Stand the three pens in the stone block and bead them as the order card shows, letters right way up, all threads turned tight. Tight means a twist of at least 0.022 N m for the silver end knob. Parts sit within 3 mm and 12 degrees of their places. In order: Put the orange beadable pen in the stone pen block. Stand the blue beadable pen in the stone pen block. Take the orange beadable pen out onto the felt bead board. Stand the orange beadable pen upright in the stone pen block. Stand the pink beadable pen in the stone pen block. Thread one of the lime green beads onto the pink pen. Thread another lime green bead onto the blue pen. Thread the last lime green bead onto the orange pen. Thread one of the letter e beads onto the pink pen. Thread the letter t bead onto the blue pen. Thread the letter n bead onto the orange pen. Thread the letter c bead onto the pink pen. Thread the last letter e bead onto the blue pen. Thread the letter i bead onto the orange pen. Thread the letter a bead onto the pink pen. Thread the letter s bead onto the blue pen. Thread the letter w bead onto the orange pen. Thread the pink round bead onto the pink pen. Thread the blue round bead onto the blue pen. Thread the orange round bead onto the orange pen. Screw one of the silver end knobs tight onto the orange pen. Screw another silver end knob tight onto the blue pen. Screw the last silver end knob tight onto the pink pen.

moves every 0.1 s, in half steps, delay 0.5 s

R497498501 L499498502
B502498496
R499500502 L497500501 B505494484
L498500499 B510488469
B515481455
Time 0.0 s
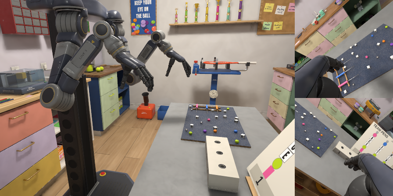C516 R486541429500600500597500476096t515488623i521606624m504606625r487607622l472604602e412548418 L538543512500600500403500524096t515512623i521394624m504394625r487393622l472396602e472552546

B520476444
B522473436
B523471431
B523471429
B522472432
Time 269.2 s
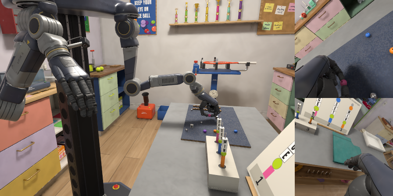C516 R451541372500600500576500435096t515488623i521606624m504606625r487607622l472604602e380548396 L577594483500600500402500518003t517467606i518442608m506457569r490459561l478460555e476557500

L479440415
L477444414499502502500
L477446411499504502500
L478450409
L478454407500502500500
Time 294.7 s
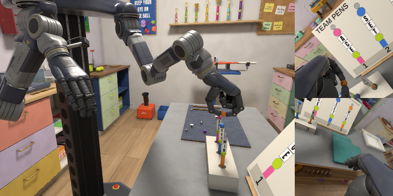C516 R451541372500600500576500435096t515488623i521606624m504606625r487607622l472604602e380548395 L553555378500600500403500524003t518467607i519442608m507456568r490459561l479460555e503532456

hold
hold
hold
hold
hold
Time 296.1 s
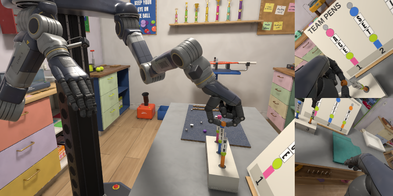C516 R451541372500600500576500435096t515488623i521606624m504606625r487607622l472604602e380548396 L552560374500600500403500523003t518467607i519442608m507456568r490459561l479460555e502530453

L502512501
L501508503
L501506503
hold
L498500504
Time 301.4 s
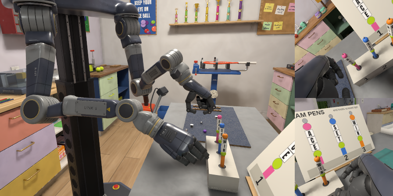C516 R536578367568569524546486412013t515527624i515566625m507543575r490540566l478539560e411551393 L546569422500600500403500524012t518472606i517434608m507457574r490460566l478461559e486555489

L492556550
L495550536
L495538522
L495526513
L498514508
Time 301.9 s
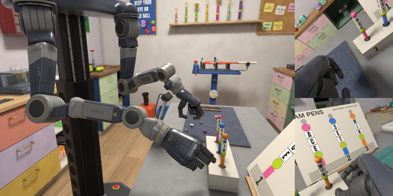C516 R539580367571566525544486411013t515527624i515566625m507543575r490540566l478539560e414551394 L543584445500600500403500525012t518472606i517434608m507457574r490460566l478461559e466557507

L500508504
hold
hold
hold
hold
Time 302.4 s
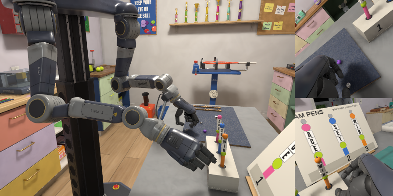C516 R540580367571566525544486411013t515527624i515566625m507543575r490540566l478539560e415551393 L542597454500600500403500525012t518472606i517434608m507457574r490460566l478461559e458555513

L498498499
R496498503 L496498498
L496500498500502500500
hold
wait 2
L502504501
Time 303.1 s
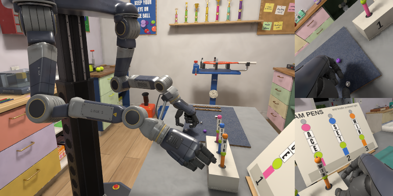C516 R540580367571566525544486411013t515527624i515566625m507543575r490540566l478539560e414551394 L542598454500600500403500525012t518472606i517434608m507457574r490460566l478461559e457555513

L504510502
L502516501
L500518500
L499514502
L499510502
L499506502
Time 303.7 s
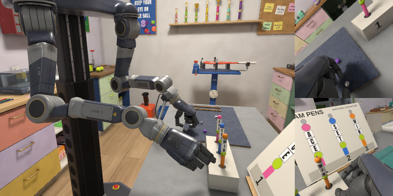C516 R539580367571566525544486411013t515527624i515566625m507543575r490540566l478539560e414551394 L542598454500600500403500526012t518472606i517434608m507457574r490460566l478461559e458555513

R499498502
hold
Lt500496500i501504500
Lt500495500i501505500
Li501505500
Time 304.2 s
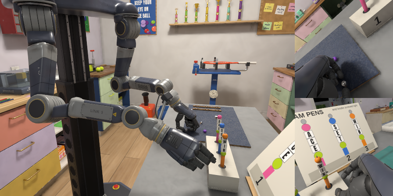C516 R539580367571566525544486411013t515527624i515566625m507543575r490540566l478539560e414551394 L542602454500600500403500526012t518472606i517434608m507457574r490460566l478461559e457555513

Li500505500
Lt500499500i500505500
Lt500498500i500505500
Lt500497500i500501500
Lt500500499i500501499r500500499
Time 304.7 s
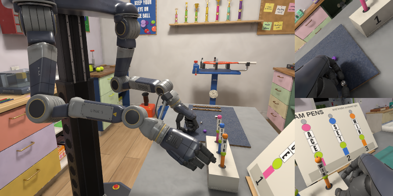C516 R539580367571566525544486411013t515527624i515566625m507543575r490540566l478539560e414551394 L542603454500600500403500526007t518469607i518438608m507457574r490460566l478461559e457555513

Lm500500498r500500498l501500499
Lt500499499i500503499l501500498
Lm500500498r500500498
hold
Lm500500499
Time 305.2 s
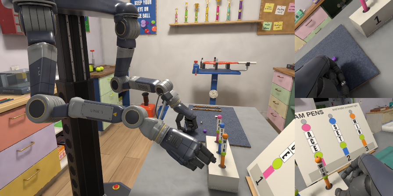C516 R539580367571566525544486411013t515527624i515566625m507543575r490540566l478539560e414551394 L542603454500600500403500526002t518467607i518442608m507457574r490460566l478461559e457555513

L497496501r499499499l500499499
R505500503 L497484501
R512502506 L498466499
R520506508 L501444494
R528510512 L502428483
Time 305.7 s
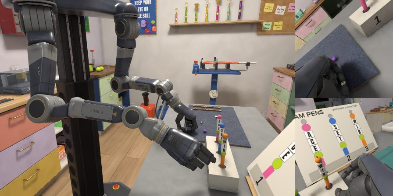C516 R539580367571566525544486411013t515527624i515566625m507543575r490540566l478539560e414551394 L542603454500600500403500526002t518467606i518443608m507457571r491460563l479461557e457555513

R532512512 L503422459500498500500
R532510512 L507420436
R527510509 L508426421
R521506507 L509434414
R514504507 L509440410
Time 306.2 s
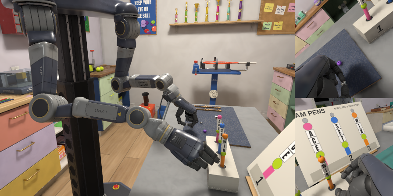C516 R543581368571566525544486411013t515527624i515566625m507543575r490540566l478539560e417550394 L542593453500600500403500526002t518467606i518443608m507457571r490459562l479460556e459555512

R506502505 L508442407
R503500504 L509444405
Rt500505500i500496500 L510446404
Ri501495500 L509452401499498502500
Rt500505500i501495500 L509456401
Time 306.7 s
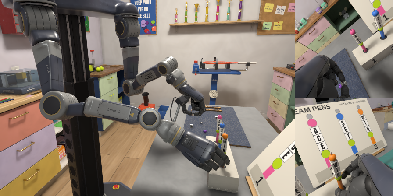C516 R551584371571566525544486411013t515527624i515566625m507543575r490540566l478539560e425548394 L545574433500600500403500525002t518467606i518443608m507457571r490459562l479460556e476557500

Rt500504500i501495500 L509460401
R499498502t500504500i500495500 L510466399
Rt500504500i500495500 L510480404
Rt499504500i500494500 L509494414498500499500
Rt500504498i501495498m500500499 L507510431
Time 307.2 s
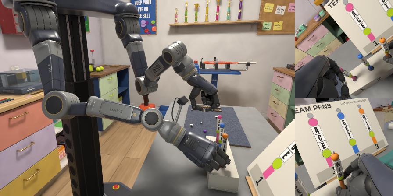C516 R552585371571566525544486411007t515531624i516562625m507543575r490540566l478539560e427548395 L548560406499600500403499524002t518467606i518443608m507457571r490459562l479460556e494549477

Rt501510496i502489495m500500497r500500498l501501498 L505522451
Rt502517494i503484493r500500497 L503524472
Rm500500497r500500497l501500497 L501518489
Rm500500497r500500497l500500498 L498510499
Rt501510497i502489496m500500497r500500497l500500498 L497506501
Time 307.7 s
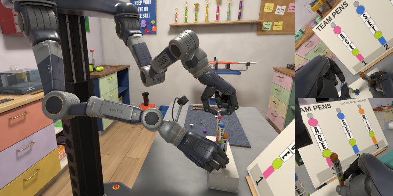C516 R552584371571566525544486411001t515535625i516557627m507543575r490540566l478539560e427548395 L551554380499600501403499524002t518467606i518443608m507457571r490459562l479460556e502534457

Rt500505499i501493498m500500497r500500497l500500498
Rt500506498m500500497r500500497l500501498 L499500502
Rm500500497r500500497l500501498
Rm500500497r500501498l500501498
hold
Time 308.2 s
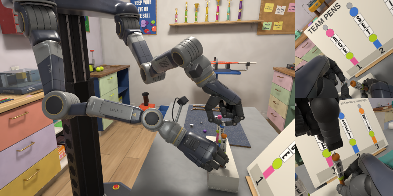C516 R552585371571566525544486411000t516537624i516556625m507544570r490540562l479540556e427548395 L552559374500600500403500524002t518467606i518443608m507457571r490459562l479460556e502530453

Rm500501498r499501499l500501498
L498498504
hold
Rr500502499 L500500504
hold
hold
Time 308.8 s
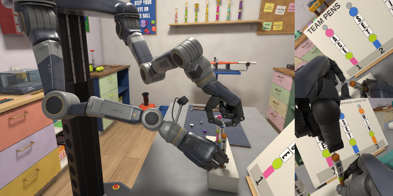C516 R552585371571566525544486411000t515536624i516557626m507544564r490541558l478541552e427548395 L552559374500600500403500524002t518467606i518443608m507457571r490459562l479460556e502530453

hold
L498502499
L500506496
L501508494
L501510494
L500510496
L500510500
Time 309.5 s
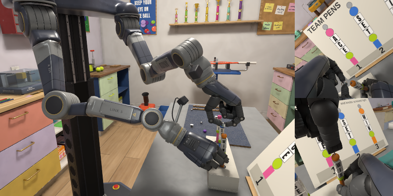C516 R552585371571566525544486411000t515536624i516557626m507545564r490543556l478542551e427548395 L552560374500600500403500524002t518467606i518443608m507457571r490459562l479460556e502530453

L499508502
L498506504
L498504504
hold
L497500505
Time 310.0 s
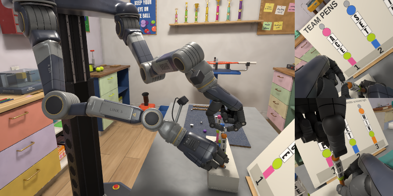C516 R552585371571566525544486411000t515536624i516557626m507545564r490543556l478542551e427548395 L552563372500600500403500524002t518467606i518443608m507457571r490459562l479460556e502529452

hold
hold
hold
Li500499500m500500501r500500501l500500501
Lt500502500i500495500m500500503r500500502l500500502
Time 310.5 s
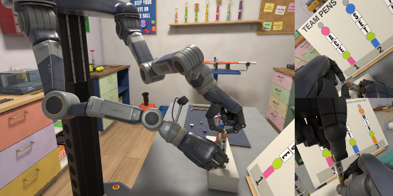C516 R552585371571566525544486411000t515536624i516556626m507545564r490543556l478542551e427548395 L552564372500600500403500524002t518467606i518443608m507457571r490459562l479460556e501530452

Lr500500503l500500502
Lt501502500m500499503r500500503l500500502
Lm500499503l501500502
Lr500500502
Lt501500500i500501500r500500502l500500502
Lt501499500i500503500m500500501
Lt500497500i500505500l500500501
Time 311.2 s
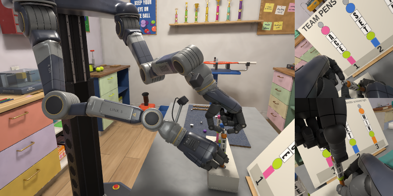C516 R552585371571566525544486411000t515536624i516556626m507545564r490543556l478542551e427548395 L552564373500600500403500524005t518468606i518439608m507457573r490459565l478460558e501530453

Lt499496499i500506499m500500501r500500501
hold
Lm500500501
Lt498498500i501503499l500500501
Lt497497500i502503499
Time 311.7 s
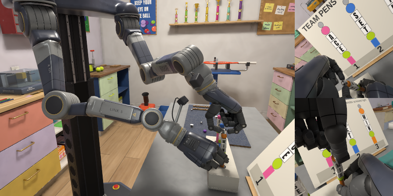C516 R552585371571566525544486411000t515536624i516556626m507545564r490543556l478542551e427548395 L552564373500600500403500524006t519468606i518440608m507456577r490459568l478460561e501530453

Lt496497499i503504499
Lt496496499i504504499
Rt502507498 Lt497496499r500500501
Lt497496499i502505498m499499501
hold
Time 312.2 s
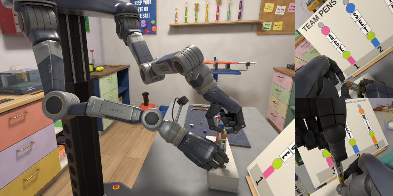C516 R552585371571566525544486411000t515536624i516556626m507545564r490543556l478542551e427548395 L552564373500600500403500524002t517466606i519442608m507456578r490459569l478460562e501530453

Lt498500500i502501499
Lt497502500i504498500
Lt497503500i503497500
Lt500503500i500496500
Lt506503500i495496500
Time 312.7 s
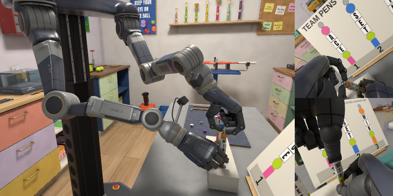C516 R552585371571566525544486411000t516536624i516556626m507545564r490543556l478542551e427548395 L552564373500600500403500524000t510464606i525444609m506455578r490459570l478460562e501530453

Lt510503500i491496500
Lt510502500i492498500
Lt505500500i495501500
Lt502498500i499504500
Lt500496499i500506499
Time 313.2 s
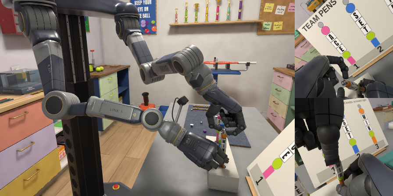C516 R552585371571566525544486411000t516536624i516556626m507545564r490543556l478542551e427548395 L552564373500600500403500524004t508467606i527441608m506455579r490459570l478460562e501530453

hold
Lt499497500
Lt498498500i501503499
Lt497498500i502503499
Rt500507498 Lt497497499i503504499
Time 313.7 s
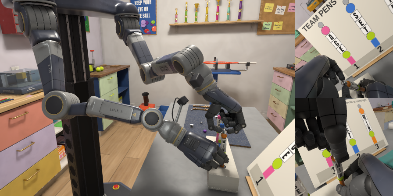C516 R552585371571566525544486411000t516536624i516556626m507545564r490543556l478542551e427548395 L552564373500600500403500524005t519467606i518441608m506455579r490459570l478460562e501530453

Lt496497499i503504499
Lt496496499i503505499
Li503505498
Lt498496499
Lt498499500i501501499
Lt497501500i502499500
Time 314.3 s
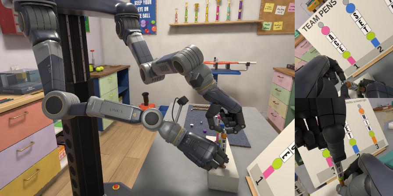C516 R552585371571566525544486411000t516536624i516556626m507545564r490543556l478542551e427548395 L552564373500600500403500524002t516466607i520442609m506455579r490459570l478460562e501530453

Lt497503500i503497500
Lt499503500i502497500
Lt504503500i497496500
Lt508503500i492496500
Lt510502500i491497500
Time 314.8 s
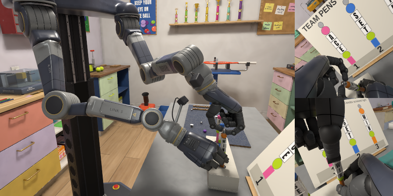C516 R552585371571566525544486411000t516536624i516556626m507545564r490543556l478542551e427548395 L552564373500600500403500524000t510463606i526445608m506455579r490459570l478460562e501530453

Li494499500
Lt504499499i498502499
Lt501497499i500505499
Lt500496500i501506499
Lt499497500
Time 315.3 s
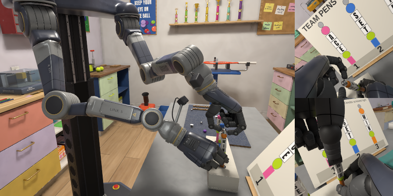C516 R552585371571566525544486411000t516536624i516556626m507545564r490543556l478542551e427548395 L552564373500600500403500524005t512468606i524439609m506455579r490459570l478460562e501530453

Lt498498500
Lt498498499i501503499
Lt497497499i502503499
Lt497497500i503504499
Lt496497500i503504499
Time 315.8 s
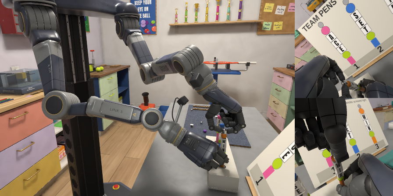C516 R552585371571566525544486411000t516536624i516556626m507545564r490543556l478542551e427548395 L552564373500600500403500524003t519466606i519442608m506455579r490459570l478460562e501530453

Lt497496500i503504499
Lt498496499i502504499
Lt499496499i501504499
Lt498500500i502500500
Lt496502500i503497499
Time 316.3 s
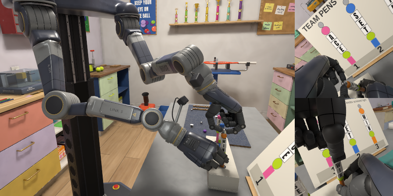C516 R552585371571566525544486411000t516536624i516556626m507545564r490543556l478542551e427548395 L552564373500600500403500524002t515465606i521443609m506455579r490459570l478460562e501530453

Lt497503500
Lt501503500i499496500
Lt507503499i494496500
Lt510503500i491496500
Lt509502500i493499500
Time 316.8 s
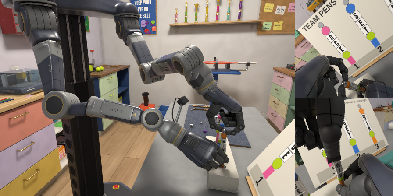C516 R552585371571566525544486411000t516536624i516556626m507545564r490543556l478542551e427548395 L552564373500600500403500524000t510463606i526445609m506455579r490459570l478460562e501530453

Lt505500500i496501500
Lt501498500i499504500
Lt500496500i500506500
Li500505499
Lt499497500
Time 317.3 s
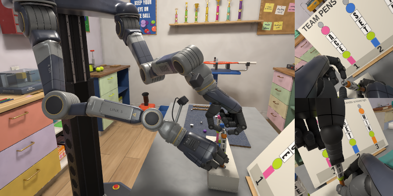C516 R552585371571566525544486411000t516536624i516556626m507545564r490543556l478542551e427548395 L552564373500600500403500524006t514468606i522438608m506455579r490459570l478460562e501530453

Lt498498499i501503498
Lt497498499i502503499
Lt496497499i503504499
Lt496497499i504504499
Lt496496499
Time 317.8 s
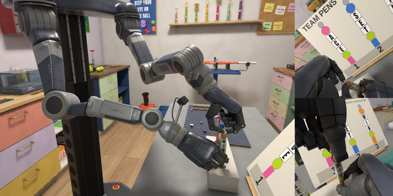C516 R552585371571566525544486411000t516536624i516556626m507545564r490543556l478542551e427548395 L552564373500600500403500524003t519466607i518442609m506455579r490459570l478460562e501530453

Li502505498
Lt498496499i501505498
Lt498499500i502502499
Lt497502500i503499499
Lt497503500i503497500
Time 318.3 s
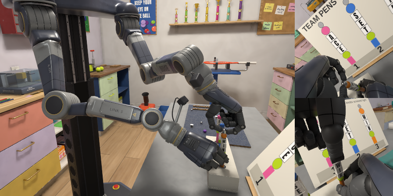C516 R552585371571566525544486411000t516536624i516556626m507545564r490543556l478542551e427548395 L552564373500600500403500524001t513465606i523443609m506455579r490459570l478460562e501530453

Lt500503500i501496500
Lt505503500i496495500
Lt509503500i492496500
Lt510502500i491497500
Lt506500500i494500500
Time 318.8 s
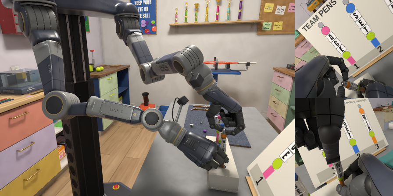C516 R552585371571566525544486411000t516536624i516556626m507545564r490543556l478542551e427548395 L552564373500600500403500524000t508465606i527444608m506455579r490459570l478460562e501530453

Lt503498500i498503500
Lt500497500i500506500
Lt500496499i501506499
Lt499497499
Lt498498500
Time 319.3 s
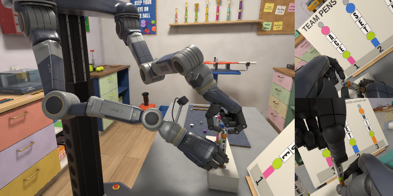C516 R552585371571566525544486411000t516536624i516556626m507545564r490543556l478542551e427548395 L552564373500600500403500524007t518469606i519438608m506455579r490459570l478460562e501530453

Lt497498500i501503499
Lt497497499i503504499
Lt496497499i503504499
Lt496496499i503504499
Li503505498
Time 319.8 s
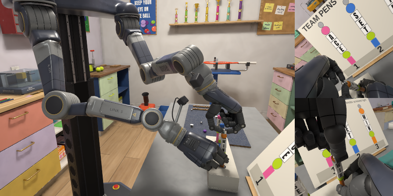C516 R552585371571566525544486411000t516536624i516556626m507545564r490543556l478542551e427548395 L552564373500600500403500524002t518466606i519442608m506455579r490459570l478460562e501530453

Lt498496499
hold
Lt497501500i502500500
Lt496503500i503497500
Lt498503500
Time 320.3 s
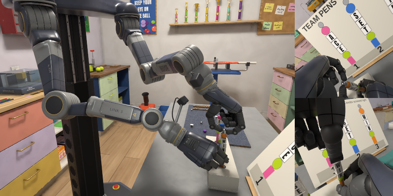C516 R552585371571566525544486411000t516536624i516556626m507545564r490543556l478542551e427548395 L552564373500600500403500524000t512465606i523443609m506455579r490459570l478460562e501530453

Lt503503500i498495500
Lt508503500i493495500
Lt510503500i490496500
Lt508501500i493499500
Lt504499500i497502500
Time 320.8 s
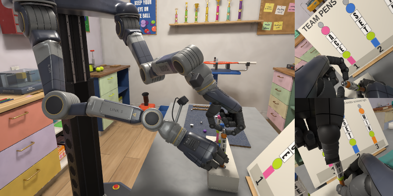C516 R552585371571566525544486411000t516536624i516556626m507545564r490543556l478542551e427548395 L552564373500600500403500524001t507465606i528443608m506455579r490459570l478460562e501530453

Lt501497499i500505499
Lt500496499i501506499
Lt499497500
Li500504499
Lt498498500i501503499
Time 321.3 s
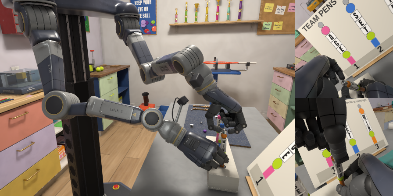C516 R552585371571566525544486411000t516536624i516556626m507545564r490543556l478542551e427548395 L552564373500600500403500524007t518469606i518438609m506455579r490459570l478460562e501530453

Lt497498499i502503499
Lt496497499i503504499
Lt496497499i503504499
Lt497496499i503504498
Lt498496499i503505498
Lt498496500
